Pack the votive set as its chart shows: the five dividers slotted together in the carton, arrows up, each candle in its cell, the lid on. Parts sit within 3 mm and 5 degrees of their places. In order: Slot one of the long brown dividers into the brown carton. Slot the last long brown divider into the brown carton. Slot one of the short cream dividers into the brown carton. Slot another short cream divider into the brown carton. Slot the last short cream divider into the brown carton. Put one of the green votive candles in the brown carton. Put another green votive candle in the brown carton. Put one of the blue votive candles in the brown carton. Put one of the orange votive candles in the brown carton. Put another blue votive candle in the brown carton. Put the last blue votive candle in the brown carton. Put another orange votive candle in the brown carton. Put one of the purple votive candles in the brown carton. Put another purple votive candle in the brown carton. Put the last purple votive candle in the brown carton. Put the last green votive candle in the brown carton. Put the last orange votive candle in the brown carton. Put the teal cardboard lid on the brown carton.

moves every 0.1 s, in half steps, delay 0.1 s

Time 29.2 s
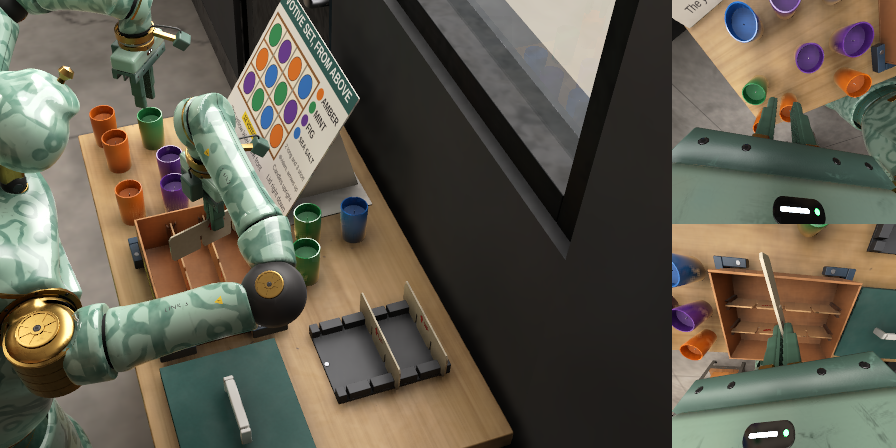C546 R451780523500600499555499416002e482750462 L417777597499600500465499406020e353740625

R453506541500532500500
R458510535500530500500
R471516525501522501500
R483520515500512500500
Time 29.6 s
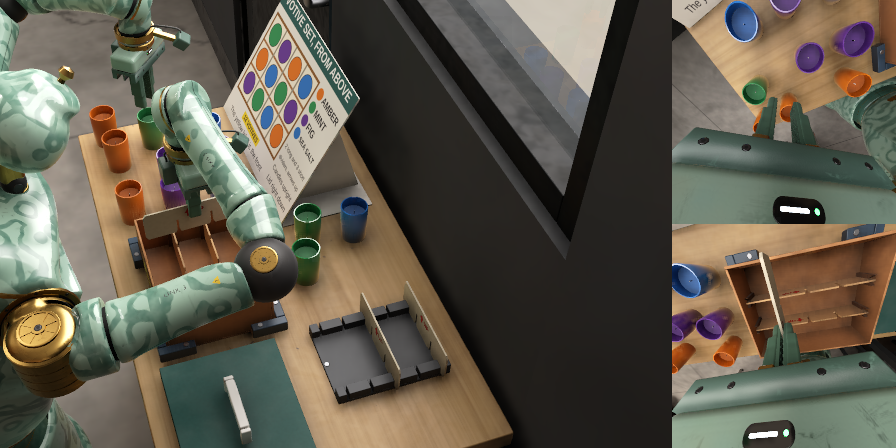C546 R443782530499600499535499407002e479752472 L416777598499600500465499406020e352740625

R492514506500506500500
hold
hold
hold
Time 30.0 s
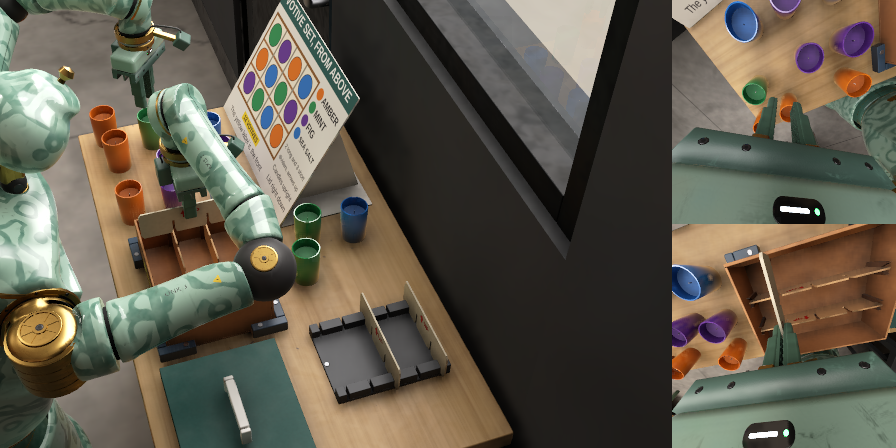C546 R442784531499600499533499406002e478754473 L417777597499600500465499406020e352740625

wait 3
R500516500
R500536500501498499500
R501546499
R500548497
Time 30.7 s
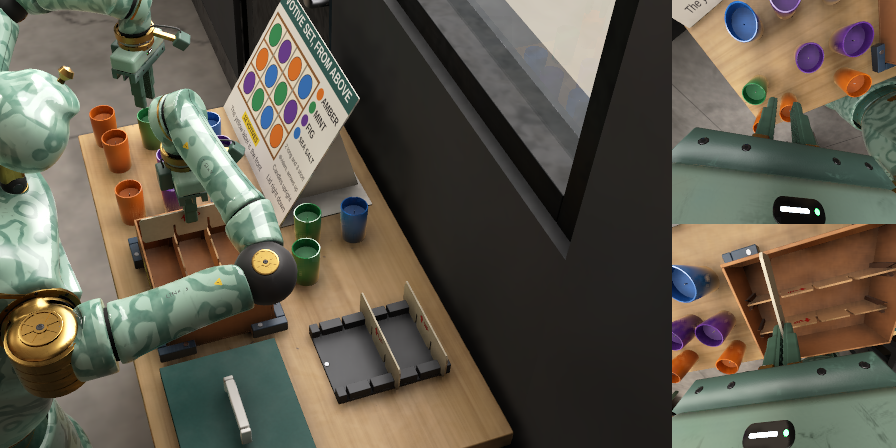C546 R442789531500600500534500406002e479758473 L417777597499600500465499406020e352740625

R499546499
R497544500
R499540499
R499536499
